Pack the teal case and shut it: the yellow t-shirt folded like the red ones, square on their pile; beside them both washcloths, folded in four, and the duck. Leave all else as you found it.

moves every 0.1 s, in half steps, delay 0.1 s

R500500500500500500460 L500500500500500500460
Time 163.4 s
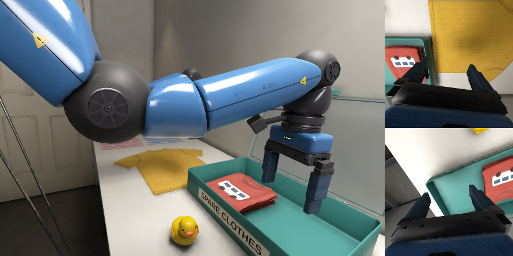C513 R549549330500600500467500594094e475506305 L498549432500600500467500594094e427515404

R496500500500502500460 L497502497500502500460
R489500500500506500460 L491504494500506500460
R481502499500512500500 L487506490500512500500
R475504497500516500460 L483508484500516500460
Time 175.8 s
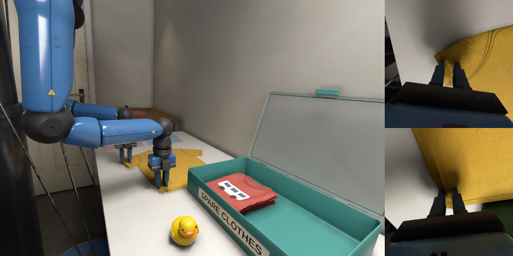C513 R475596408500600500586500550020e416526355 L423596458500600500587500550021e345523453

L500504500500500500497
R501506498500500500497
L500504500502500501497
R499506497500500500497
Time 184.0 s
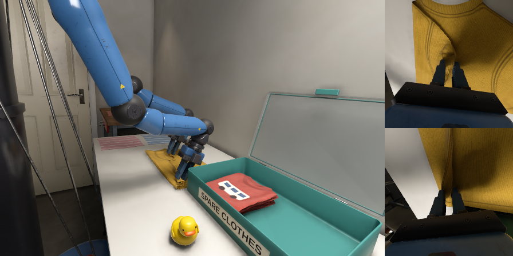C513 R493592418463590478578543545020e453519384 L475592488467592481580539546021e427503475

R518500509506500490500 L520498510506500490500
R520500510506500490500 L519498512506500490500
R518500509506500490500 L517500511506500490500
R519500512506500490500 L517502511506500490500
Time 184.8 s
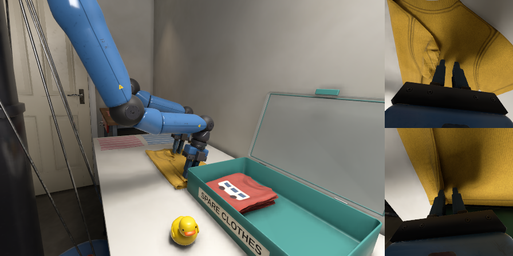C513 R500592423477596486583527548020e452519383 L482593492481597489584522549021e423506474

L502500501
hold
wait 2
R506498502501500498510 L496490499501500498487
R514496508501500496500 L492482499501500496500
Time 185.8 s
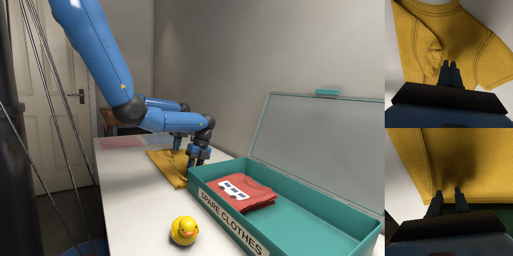C513 R505591426482598489585521549030e454518384 L480588492487599493586515550005e414513470

R527472518507500488500 L463500481506500491500
R526468517507500488500 L459500479506500491500
R526470515507500488500 L457500478506500491500
R529474518507500488500 L459500479504500491500
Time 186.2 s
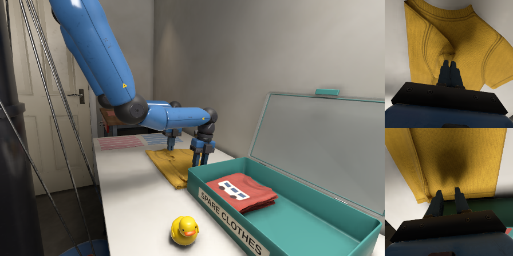C513 R511586430490599494586512550030e454518385 L472587488494600497586507550005e400520465

R531480519506500491500 L464504481503500493500
R533484520503500493500 L472510484
R534488518502500494500 L478522489501500498500
R531492519504500495500 L481530493
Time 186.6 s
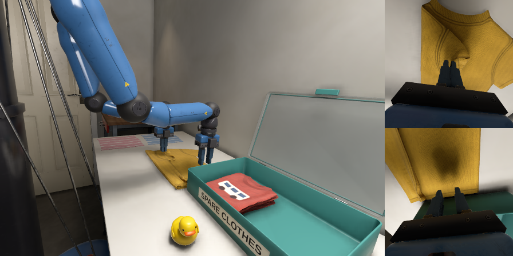C513 R518581434497600498587503550030e457517387 L464588484499600500586501550005e389524461

R524494514 L485528494
R518496509501500496500 L491522496
R509498506 L496512499
hold
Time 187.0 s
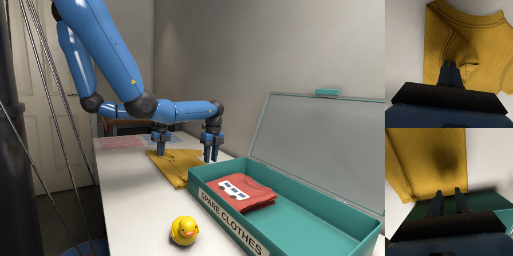C513 R524580437500600500587500550030e460514389 L461594483500600500586500550005e385525460

L500498500500500500497
hold
hold
L500500500500500500504
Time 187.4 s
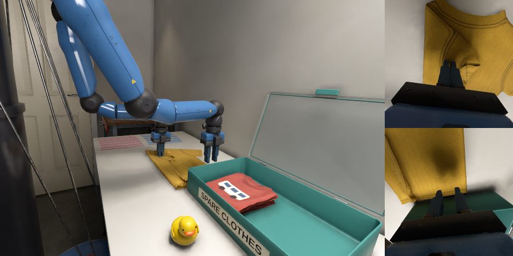C513 R524579437501600500587500550030e460514389 L461594483500600500586500550003e385525460

hold
hold
hold
L504498501
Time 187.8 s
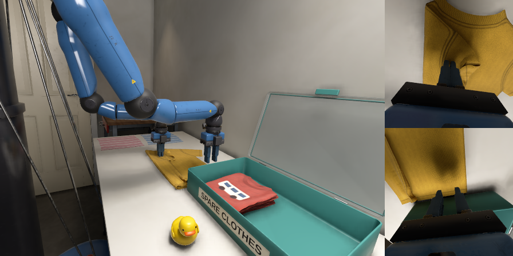C513 R524579437501600500587500550030e460514389 L461595483500600500586500550004e385525460

L511498504
L518500509
L523500513
L526500517
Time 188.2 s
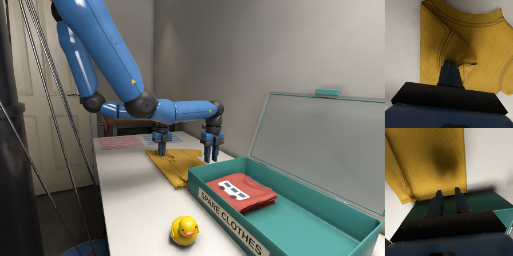C513 R524579437501600500587500550030e460514389 L463594484500600500586500550004e388524460

L527500518
L529498518503502499500
L530498516
L530498516500500500500
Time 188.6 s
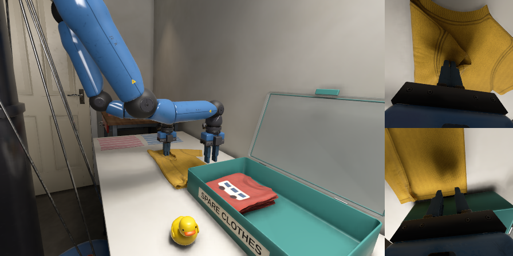C513 R524580437501600500587500550030e460514389 L470595488500600500587500550004e394522463

L529500518
L529500518
L529498518
L529498518
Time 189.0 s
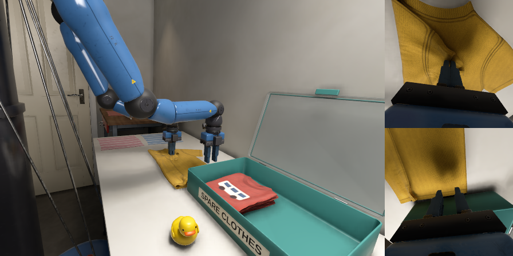C513 R524579437501600500587500550030e460514389 L476595491500600500587500550004e402520466

L529498518
L526498517
L524498516
L517500511
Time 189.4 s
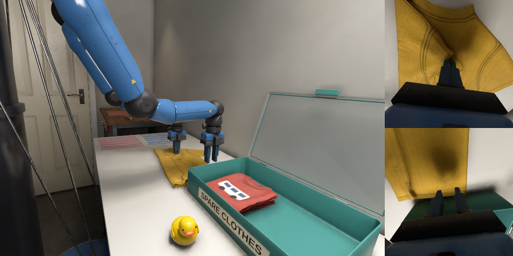C513 R524579437501600500587500550030e460514389 L482594495500600500587500550004e410516469

L512498507
hold
hold
L500500500
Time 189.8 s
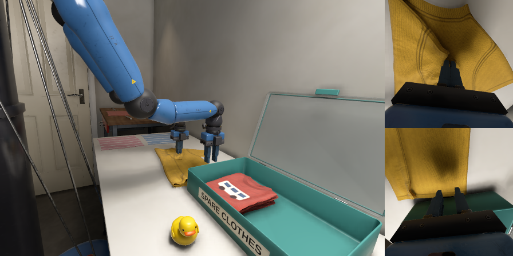C513 R524580437501600500587500550030e460514389 L485594497500600500587500550004e413514471

hold
L500498500500500500526
L498490499
L496478499
L498464499
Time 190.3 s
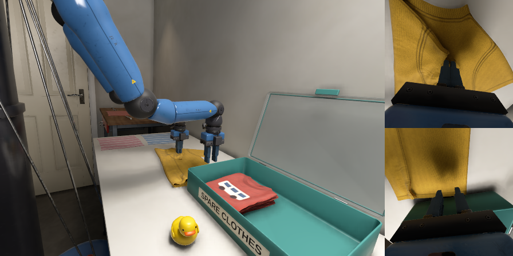C513 R524580437501600500587500550030e460514389 L485593497500600500587500550011e413514470

L501456498
L503454497
L510454497
L516454498
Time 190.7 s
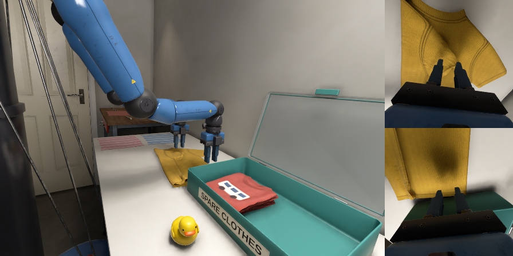C513 R524579437501600500587500550030e460514389 L485584497500600500587500550030e411515470

L523456496
L527458496
L532458496
L529468497
